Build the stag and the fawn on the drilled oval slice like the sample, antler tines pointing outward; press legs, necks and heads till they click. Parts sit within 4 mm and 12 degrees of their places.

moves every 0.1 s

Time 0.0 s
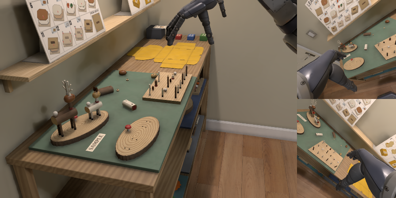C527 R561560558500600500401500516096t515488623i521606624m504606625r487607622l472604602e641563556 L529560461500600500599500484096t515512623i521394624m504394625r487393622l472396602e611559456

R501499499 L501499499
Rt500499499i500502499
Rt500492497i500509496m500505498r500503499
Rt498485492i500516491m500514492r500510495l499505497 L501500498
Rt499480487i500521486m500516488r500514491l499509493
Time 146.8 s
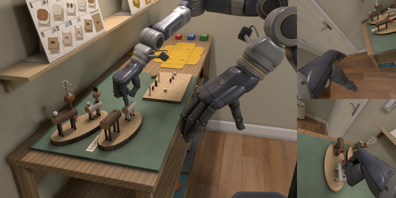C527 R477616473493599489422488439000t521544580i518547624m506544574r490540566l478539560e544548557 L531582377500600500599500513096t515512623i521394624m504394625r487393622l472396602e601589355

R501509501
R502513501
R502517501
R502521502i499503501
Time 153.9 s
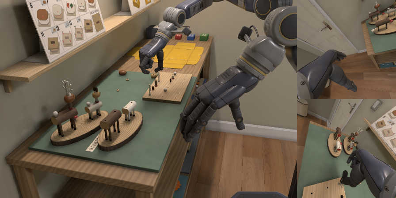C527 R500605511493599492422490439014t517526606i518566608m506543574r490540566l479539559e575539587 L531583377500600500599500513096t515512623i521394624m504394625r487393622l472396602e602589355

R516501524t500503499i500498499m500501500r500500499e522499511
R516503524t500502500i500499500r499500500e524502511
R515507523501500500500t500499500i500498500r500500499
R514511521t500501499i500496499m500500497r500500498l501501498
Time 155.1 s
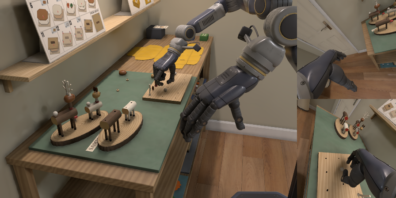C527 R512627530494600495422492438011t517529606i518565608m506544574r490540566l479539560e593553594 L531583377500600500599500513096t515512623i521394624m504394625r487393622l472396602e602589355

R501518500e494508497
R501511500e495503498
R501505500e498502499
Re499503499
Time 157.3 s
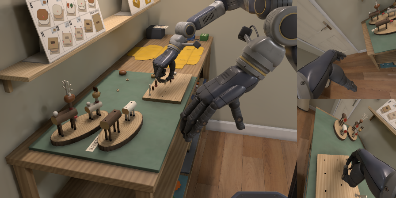C527 R512621529493600495422492439003t518533606i518558608m506544567r490540560l479540554e593549594 L531583377500600500599500513096t515512623i521394624m504394625r487393622l472396602e602589355

R496464491e492478497
R494469488t500504498i501496498r499501499
R493474484
R490478480
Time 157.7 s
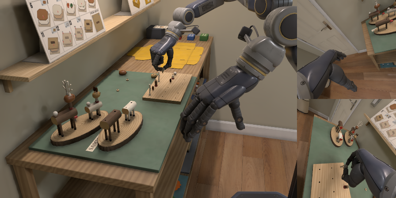C527 R509607524494600495422492439002t518534606i518558608m506544566r490541559l479541553e589540593 L531583377500600500599500513096t515512623i521394624m504394625r487393622l472396602e602589355

R488484476
R486490473e470489486
R483495468e465490482
R480498461
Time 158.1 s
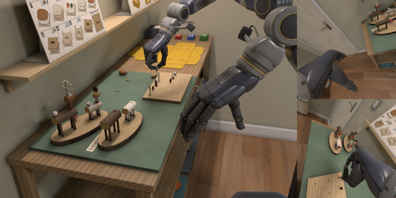C527 R503603514494600495422492438002t518534606i519558608m506544566r490541559l479541553e576535587 L531582377500600500599500513096t515512623i521394624m504394625r487393622l472396602e602589355

R478500455500500500500
R477500454e457499466
R476499454
R476499455
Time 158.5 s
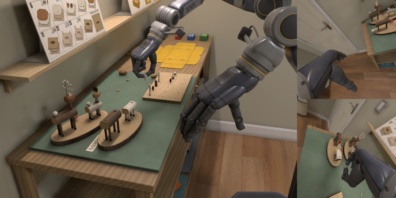C527 R491603492494600495422493438002t518534606i519558608m506544566r490541559l479541553e558535574 L531583377500600500599500513096t515512623i521394624m504394625r487393622l472396602e602589355

R477499455e467505460
R477499455e471504459
R477499455e474506457
R477499455e476508453
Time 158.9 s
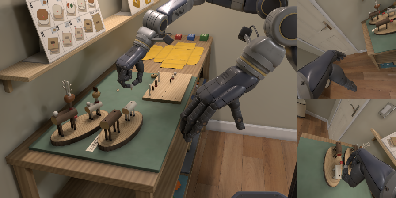C527 R479603471494600495422493438002t518534606i519558608m506544566r490541559l479541553e544537556 L531583377500600500599500513096t515512623i521394624m504394625r487393622l472396602e602589355

R476500455e480510452
R476499455e484510450
R478499456
R479501459
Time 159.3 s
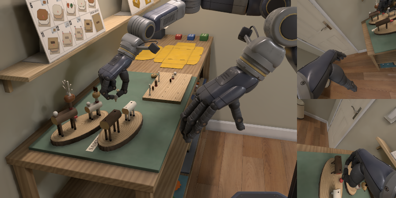C527 R469603454495600495422493438002t518534606i519558608m506544566r490541559l479541553e536542534 L531583377500600500599500513096t515512623i521394624m504394625r487393622l472396602e602589355

R483505468
R489512479
R493515489
R498513497
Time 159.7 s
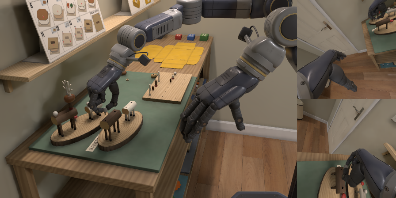C527 R462608440495600495422493438002t518534606i519558608m506544566r490541559l479541553e535548519 L531583377500600500599500513096t515512623i521394624m504394625r487393622l472396602e602589355

R501508501
hold
R501500501
hold
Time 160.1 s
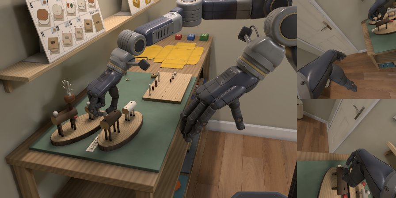C527 R462610440494600495422492438002t518534606i519558608m506544566r490541559l479541553e535550519 L531583377500600500599500513096t515512623i521394624m504394625r487393622l472396602e602589355

hold
hold
R502501502
R503503502
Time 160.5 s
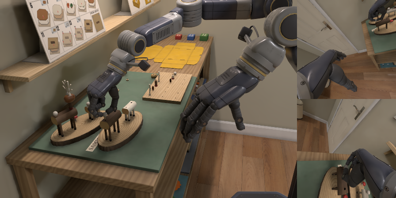C527 R462610440494600495422492438002t518534606i519558608m506544566r490541559l479541553e535550519 L531583377500600500599500513096t515512623i521394624m504394625r487393622l472396602e602589355

R502504502
R500503502
R499502501
R500502501e500499496
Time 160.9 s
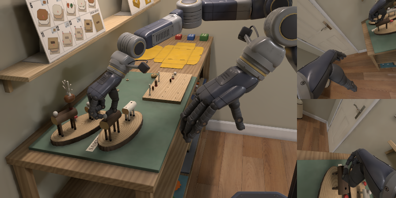C527 R462612440494600495422492439002t518534606i519558608m506544566r490541559l479541553e535551519 L531583377500600500599500513096t515512623i521394624m504394625r487393622l472396602e602589355

R501503501
R501502501t501503499r500501499l500500499
R502502501
hold
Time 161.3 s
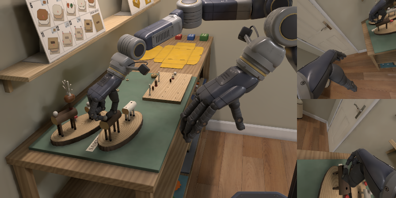C527 R462613440494600495422492438002t518533606i519558608m506544566r490542558l478541553e535551518 L531583377500600500599500513096t515512623i521394624m504394625r487393622l472396602e602589355

hold
Rt500502499i500497499
Rt500501500i500499500
Rt500499500i500501500
Rt500497500i500502500
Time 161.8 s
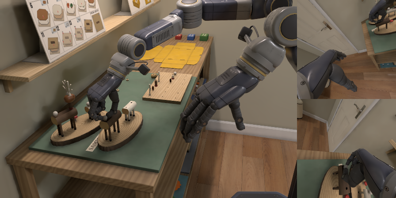C527 R462613440494600495422492439003t518533607i518559609m506544566r490542558l478541553e535551518 L531583377500600500599500513096t515512623i521394624m504394625r487393622l472396602e602589355

Rt500496500i500503499
Rt500495500i500504500
Rt500498500i500505500m500500504r500498503l501499502
Ri499504500m500500506r500499505l501498503
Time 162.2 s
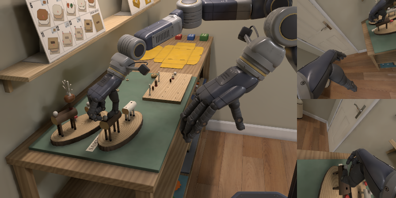C527 R462614440494600495422492438010t518528606i518563608m506544567r490542558l478541553e535551518 L531583377500600500599500513096t515512623i521394624m504394625r487393622l472396602e602589355

Rm500500506l500499505
Rm500500504r500500504
R501498501t499500500m500500503r500500502l500500503
R501492501r500500502
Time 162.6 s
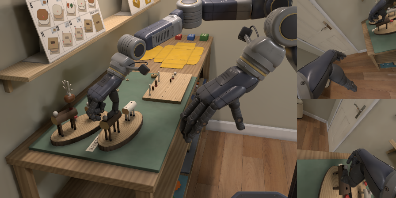C527 R462613440494600495422492438011t518529606i517565608m506544573r490541564l478539558e535551518 L531583377500600500599500513096t515512623i521394624m504394625r487393622l472396602e602589355

R502485502r500500502
R505481509l501500501
R508481518r500499501
R514487530
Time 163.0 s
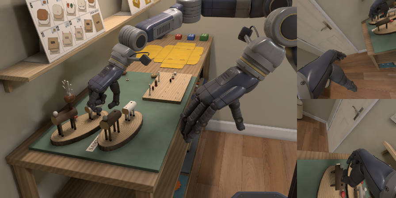C527 R463606444494600495422492439011t517529606i517566608m506544574r490541566l479539559e535546524 L531583377500600500599500513096t515512623i521394624m504394625r487393622l472396602e602589355

R520494541e504487545
R522498547e509488550
R523499549e513492550
R523500549e517492548
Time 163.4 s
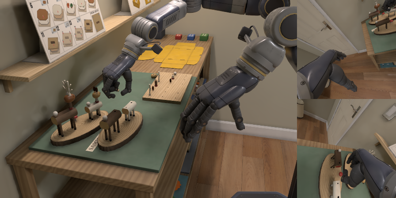C527 R472605463493600495422492439011t517529606i517566608m506544574r490540566l479539559e540541546 L531583377500600500599500513096t515512623i521394624m504394625r487393622l472396602e602589355

R523499550
R524500550
R523499549e526495541
R523499549
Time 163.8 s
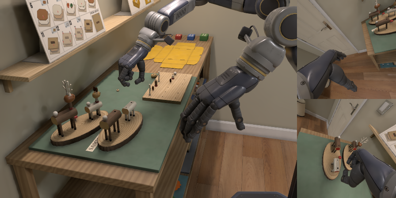C527 R483605485493600495422492439011t517529606i517566608m506544574r490540566l479539559e551538566 L531583377500600500599500513096t515512623i521394624m504394625r487393622l472396602e602589355

R523499550
R523500549e535503535
R523500549e537501531
R523500549e540503529
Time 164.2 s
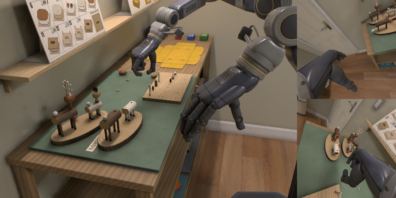C527 R492605504493600495422492439011t517529606i517566608m506544574r490540566l479539559e567538583 L531583377500600500599500513096t515512623i521394624m504394625r487393622l472396602e602589355

R523500549e541506525
R523500549e543508522
R523500549
R523499548
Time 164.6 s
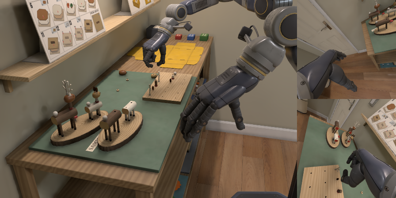C527 R502605525493600495421492439011t517529606i517566608m506544574r490540566l479539559e588542593 L531583377500600500599500513096t515512623i521394624m504394625r487393622l472396602e602589355

R522500549e544511511
R522500549
R522500548
R522500545
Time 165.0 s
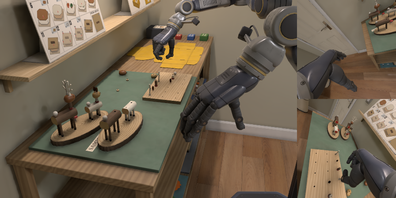C527 R514605550493600495421492439011t517529606i517566608m506544574r490540566l479539559e608548596 L531583377500600500599500513096t515512623i521394624m504394625r487393622l472396602e602589355

R520500542e530506500
R517502536e523503499
R514505529e516507498
R511510525
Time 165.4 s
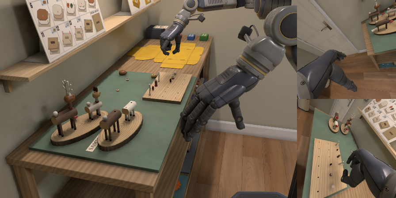C527 R521606564493600495422492439011t517529606i517566608m506544574r490540566l479539559e620552596 L531582377500600500599500513096t515512623i521394624m504394625r487393622l472396602e601589355

R510517522
R509522518
R507527514501500500500
R506533510e501516497
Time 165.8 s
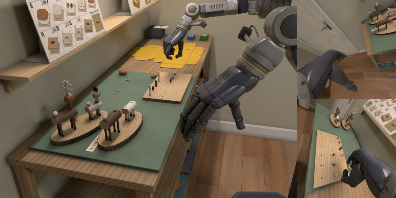C527 R525616574494600495422492438011t517529606i517566608m506544574r490540566l479539559e623559594 L531582377500600500599500513096t515512623i521394624m504394625r487393622l472396602e602589355

R504537506e500518496
R503534503e497518496
R502529501
R501520500
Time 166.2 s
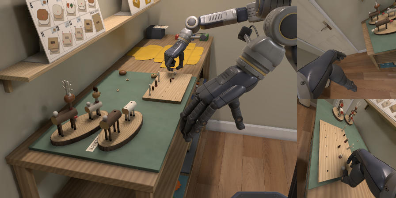C527 R526630576494600495422492439011t517529606i517566608m506544574r490540566l479539559e623567592 L531582377500600500599500513096t515512623i521394624m504394625r487393622l472396602e602589355

R501511500
R501505500
hold
hold
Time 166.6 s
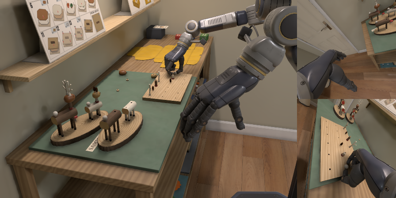C527 R526634576494600495422492438011t517529606i517566608m506544574r490540566l479539559e623569592 L531582377500600500599500513096t515512623i521394624m504394625r487393622l472396602e602589355

hold
hold
hold
R500499499
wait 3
Rt501505500i501495500
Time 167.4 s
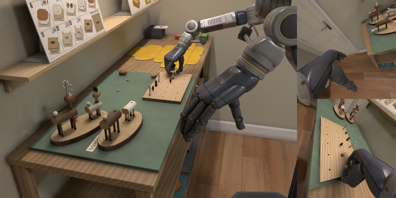C527 R526634576494600495422492438011t517529606i517566608m506544574r490540566l479539559e623569592 L531582377500600500599500513096t515512623i521394624m504394625r487393622l472396602e602589355

hold
Rt500504500i501494500
Ri501494500
Ri500499500
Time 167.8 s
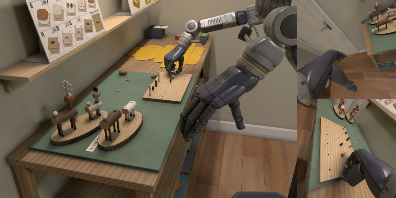C527 R526634576494600495422492438004t517533607i519559609m506544574r490540566l479539559e623569592 L531582377500600500599500513096t515512623i521394624m504394625r487393622l472396602e602589355

Rt500499499i500498498m500500499r500500499
R501499500t501501498i500498498m500500497r500500497l500500498
hold
R501496500t500504499i500496499m500500497r500500497l501500497
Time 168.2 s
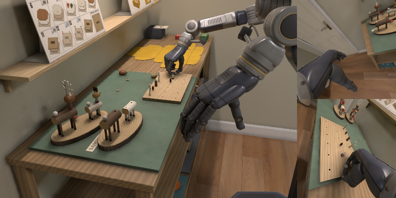C527 R526634576494600495422492438004t518533606i518559607m506544571r490540563l479539558e623569592 L531582377500600500599500513096t515512623i521394624m504394625r487393622l472396602e602589355

R501490499t500503499m500500497r500500497
R501480499m500500497l501500498
R500470498m500500497r500500497l500500498e501482505
R499465495t500503499m500500497r500501498e499477506
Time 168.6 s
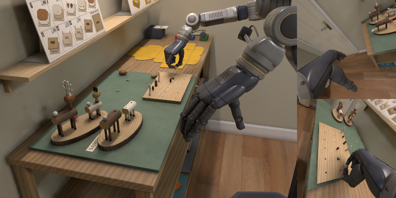C527 R526624575494600496421492439003t518533606i518558608m506544568r490540560l479539555e624564593 L531582377500600500599500513096t515512623i521394624m504394625r487393622l472396602e602589355

R497466491r500501498l500501498e497479505
R495470488
R493474484
R492480480i501496498m500501499r500501499l500501499
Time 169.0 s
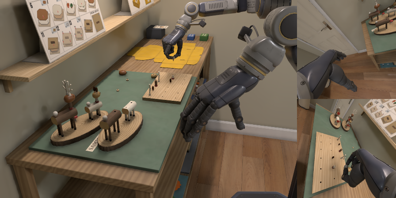C527 R523613570494600496422492438003t518533606i518558608m506544566r490541559l479540553e622556595 L531582377500600500599500513096t515512623i521394624m504394625r487393622l472396602e602589355

R491486477
R489491473e484487503
R486495468
R483498462
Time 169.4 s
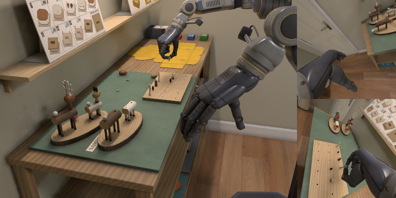C527 R517608556494600495422493438003t518533606i519558608m506545565r490541558l478541553e614551596 L531582377500600500599500513096t515512623i521394624m504394625r487393622l472396602e601589355

R481499457e467491500
R480499454e462488498
R480500453e457486495
R480499453e455488491
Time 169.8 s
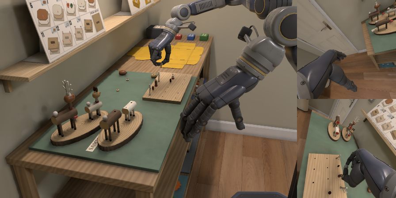C527 R507608536494600496422493438003t518533606i519558608m506545565r490541558l478541553e597546595 L531583377500600500599500513096t515512623i521394624m504394625r487393622l472396602e602589355

R480499453e453489486
R480499453e455489484
R479499453e455491480
R479499453e455493476
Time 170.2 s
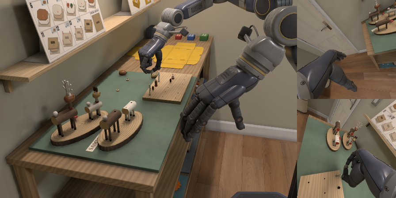C527 R497608515494600496422493438003t518533606i519558608m506545565r490541558l478541553e577541588 L531582377500600500599500513096t515512623i521394624m504394625r487393622l472396602e601589355

R480500453e457495472
R480499454e461498471
R480499454e463501468
R479499453e464502464
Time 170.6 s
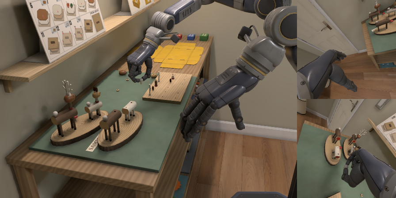C527 R487608494494600496422493438003t518533606i519558608m506545565r490541558l478541553e559540576 L531583377500600500599500513096t515512623i521394624m504394625r487393622l472396602e602589355

R480500453e467504462
R481500455e471504461
R482501458e475505461
R485505467e482507468
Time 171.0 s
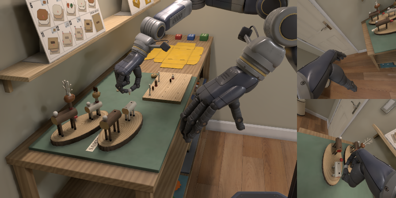C527 R478609475494600496422493438003t518533606i519558608m506545565r490541558l478541553e545541559 L531583377500600500599500513096t515512623i521394624m504394625r487393622l472396602e602589355

R490512478
R495515489
R499513497
R501508500
